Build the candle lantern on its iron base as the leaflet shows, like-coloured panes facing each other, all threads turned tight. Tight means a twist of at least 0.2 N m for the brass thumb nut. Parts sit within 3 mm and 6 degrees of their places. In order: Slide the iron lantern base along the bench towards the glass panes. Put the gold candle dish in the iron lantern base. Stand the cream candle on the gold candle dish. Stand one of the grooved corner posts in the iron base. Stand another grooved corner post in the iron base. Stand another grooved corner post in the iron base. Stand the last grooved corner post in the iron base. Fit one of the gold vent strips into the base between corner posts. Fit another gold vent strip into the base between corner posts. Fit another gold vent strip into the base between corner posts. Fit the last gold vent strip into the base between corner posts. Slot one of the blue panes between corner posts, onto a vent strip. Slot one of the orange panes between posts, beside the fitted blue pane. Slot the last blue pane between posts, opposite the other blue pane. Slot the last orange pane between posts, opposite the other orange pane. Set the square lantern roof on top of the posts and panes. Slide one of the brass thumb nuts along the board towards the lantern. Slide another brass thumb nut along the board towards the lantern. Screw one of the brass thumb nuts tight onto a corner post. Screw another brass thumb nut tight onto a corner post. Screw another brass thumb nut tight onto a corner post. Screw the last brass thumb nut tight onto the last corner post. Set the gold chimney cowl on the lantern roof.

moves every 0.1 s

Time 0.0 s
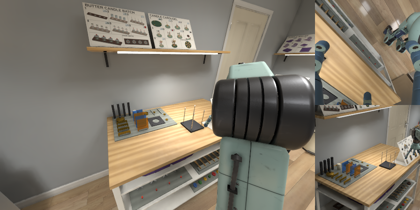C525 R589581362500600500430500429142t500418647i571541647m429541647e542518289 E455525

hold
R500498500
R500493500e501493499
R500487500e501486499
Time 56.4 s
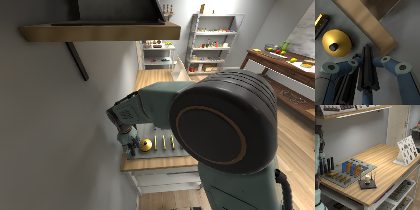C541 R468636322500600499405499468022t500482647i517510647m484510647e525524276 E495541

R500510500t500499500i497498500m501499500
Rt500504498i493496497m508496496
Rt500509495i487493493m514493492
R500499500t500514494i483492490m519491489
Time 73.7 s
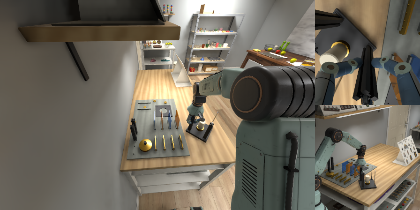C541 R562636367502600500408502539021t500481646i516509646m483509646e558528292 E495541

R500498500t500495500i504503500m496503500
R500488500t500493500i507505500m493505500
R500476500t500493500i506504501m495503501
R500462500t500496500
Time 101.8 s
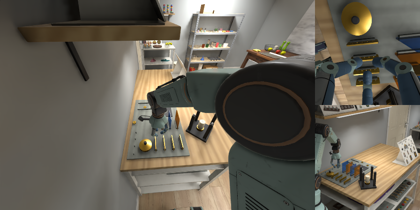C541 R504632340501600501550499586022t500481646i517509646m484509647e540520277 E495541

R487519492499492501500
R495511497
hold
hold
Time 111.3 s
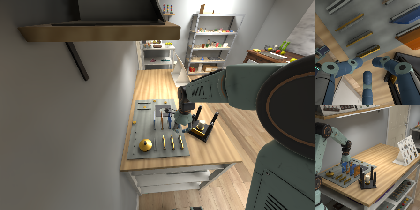C541 R536628342500600499577500564022t500481646i516509646m484509647e551516272 E495541

R475519490500464501500
R483519493500474500500
R491517496500485500500
R496510499500493501500
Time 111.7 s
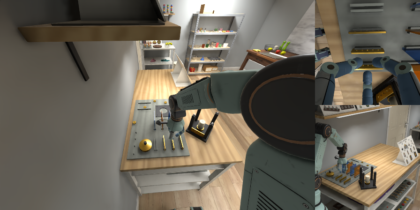C541 R528636339501600499545500589022t500481646i516509646m484509647e548518275 E495541

hold
hold
hold
R500510500501501500500
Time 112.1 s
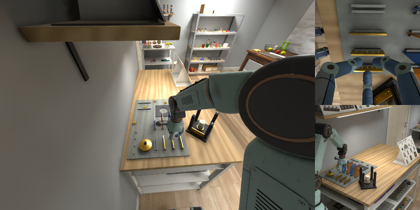C541 R528636339500600499544501590022t500481646i516509646m484509647e548518275 E495541

R500520500t500504500i496498500m505497500
R500526500501501500500
R500528500t500504500i496498500
R500525500t500504500i496497500m505497500
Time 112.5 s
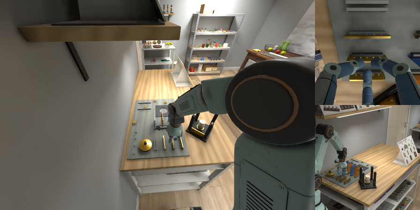C541 R528647339500600501545499589014t500485646i513508647m488507647e547521281 E495541

R501519500t500504500i496497500m505497500
R501510500t500504500i496497500m505497500
Rt500504500i495498500m501499499
Rt500499500i495498500
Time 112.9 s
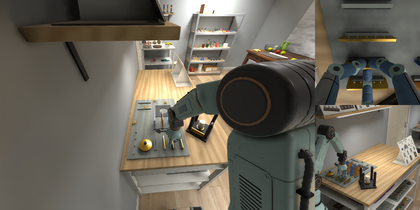C541 R528652339500600501545499589007t500488647i510505647m490506648e546523284 E495541

Ri494498500
Rt500504498i494497497m508495496
R500499500t500514494i485492489m518490490
R500490500t500520489i477488481m527485481
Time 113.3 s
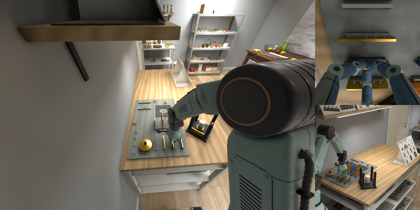C541 R528652339500600501545499589002t500491646i506502647m490505647e546523284 E495541

R501478500t500520488i475488480m528485479
R504464501500502500500m528484478
R509455503499504500500m527484479
R519451506499506500500
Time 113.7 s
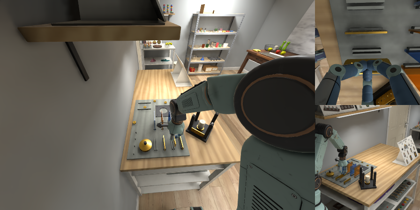C541 R530638340500600501547500588000t500492645i506502646m491505647e549518276 E495541

R528453509500509500500
R536458511500512500500
R542462513499514500500
R546468515499515499500
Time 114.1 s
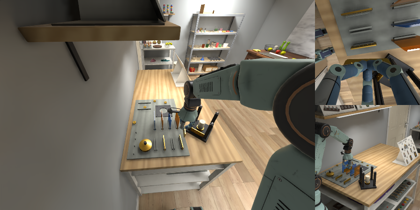C541 R545619344499600501561500579000t500492645i506501646m491505647e554515268 E495541

R550473517499516499500
R551479517499516499500
R553483517500517499500
R554487518500518499500
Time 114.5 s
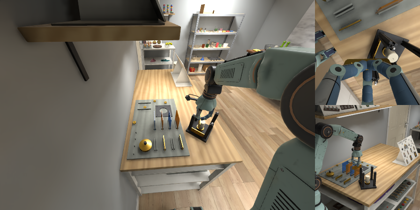C541 R567609351499600500579501562000t500492645i506501646m491505647e558516270 E495541

R554490518500518499500
R549496516500516499500
R544501514500514499500
R529508510500509499500
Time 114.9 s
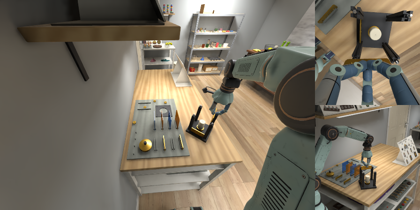C541 R588607358499600500591501541000t500492645i506501646m491505647e565520278 E495541

R516512505500505499500
R506509502
hold
hold
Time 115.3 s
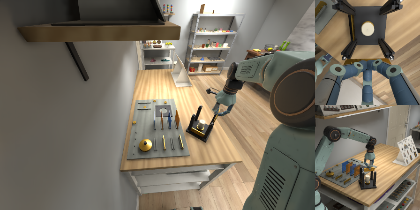C541 R593610360500600500593500537000t500492645i506501646m491505647e567521281 E495541

hold
R499505502499501498500
R499511503499502496500
R499512502
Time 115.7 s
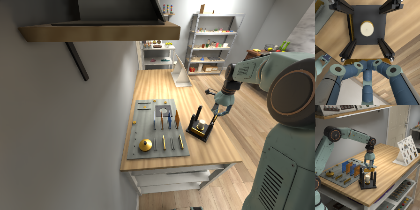C541 R592612360503600499594498535000t500492645i506501646m491505647e566522282 E495541

R499510500500501499500
R500506499
hold
hold
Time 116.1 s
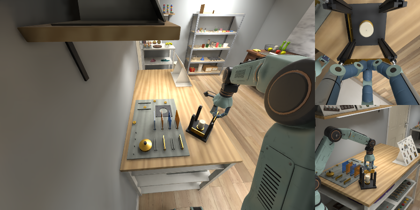C541 R592615360504600499594497534000t500492645i506501646m491505647e566522283 E495541

hold
R500512500
R500524500
R501532501
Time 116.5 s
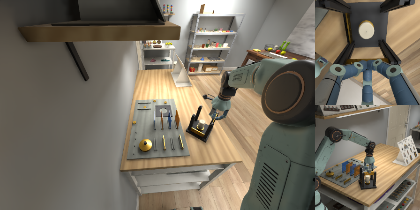C541 R592622360504600499594497534000t500492645i506501646m491505647e567523284 E495541

R501536500
R500536500
R500536500
R500536500
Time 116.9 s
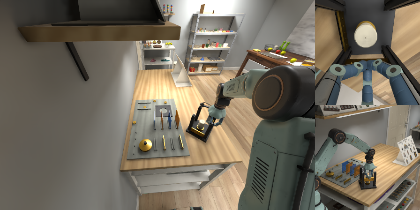C541 R592638361504600498594497534000t500492645i506501646m491505647e569528290 E495541

R500536499
R500528500
R500520500501500501500
R500514500
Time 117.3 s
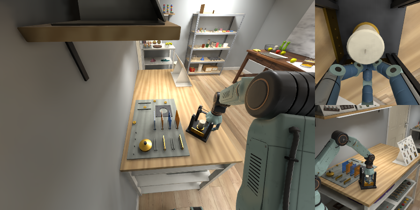C541 R592649360503600499594498534000t500492645i506501646m491505647e570532295 E495541

R501509500500500500500
R500505500
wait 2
R500500500t500514492i481491486m521487485
R500499500t500505498i493497496m508495496
Rt500499500i501500500m499500500
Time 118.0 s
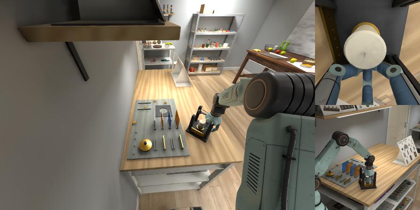C541 R592651360503600499594498534000t500492645i506502646m491505647e570533297 E495541

R500497500t500497500i503502500m497501500
R500489500t500495499i504502499m496502499
R500478500t500493500i507505500m495503499
R500467499t500493501i507506501
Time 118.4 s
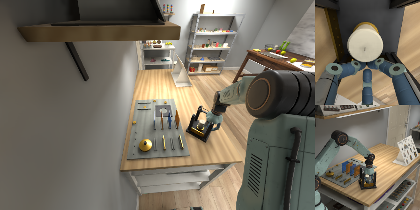C541 R592646360503600499594498534010t500487645i510504645m487507647e570531294 E495541

R500461500t500496501i505505501m498502500
R500458500t500499501
R500457500m501500500
R499458500
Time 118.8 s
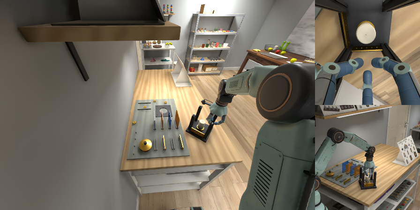C541 R592628360503600499594497534019t500483647i515508646m485509647e568525287 E495541

R497459499500499500500t500498500i502501500m499501500
R484465494499493500500
R468475487499486501500i501501500
R455491482499481501500m499500500
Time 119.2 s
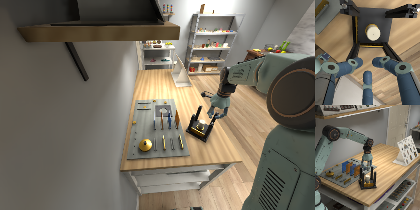C541 R585613358503600499590498544022t500481647i516509646m484510647e564520279 E495541

R449507480500478501500
R447517479499477502500
R448521479499478502500
R450524480500479502500
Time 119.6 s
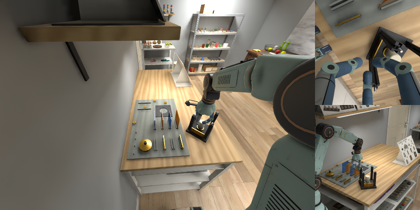C541 R563618349502600499571499571022t500481647i516510646m484509647e557516272 E495541

R451528480500479502500
R457530483500482501500
R465530486500485501500
R477527491500490501500
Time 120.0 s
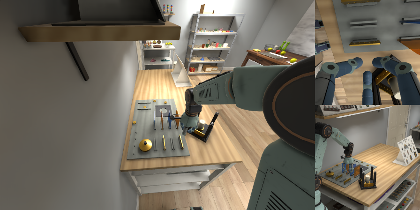C541 R544631341501600500548499588022t500481647i516510646m484509647e553516272 E495541

R489521496500495501500
R496512498
R499504499500500501500
hold
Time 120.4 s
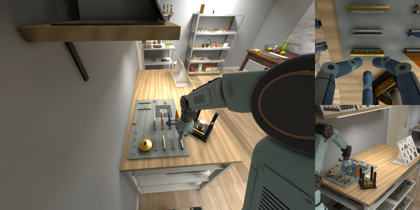C541 R541637340500600500544500590022t500481647i516510646m484509647e552517274 E495541

hold
R501509501500500501500
R501519501500500502500t500505500i496498500m504498500
R501526500
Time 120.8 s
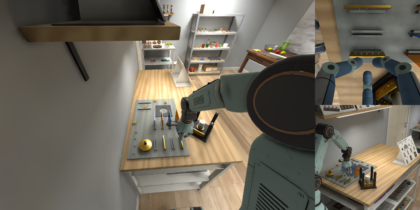C541 R541641340499600500545501590021t500482647i516509646m484509647e552519277 E495541

R500528500t500505500i496498500m504498500
R500525500t500505500i496497500m504497500
R500519500t500505500i496497500m504497500
R500510499t500505500i496497500m504497500
